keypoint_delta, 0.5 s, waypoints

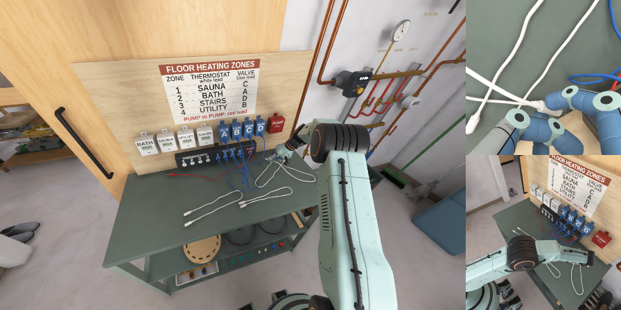R 235 630 661, -37 90 24, -75 -44 50, 19, tips 0 28 100, 12 4 134, -12 3 134. Base. Camera 685, 0 66 75, 100 0 0

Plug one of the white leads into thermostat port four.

R542460417497494511521507502t500500501i491498495m509498495 B500499500
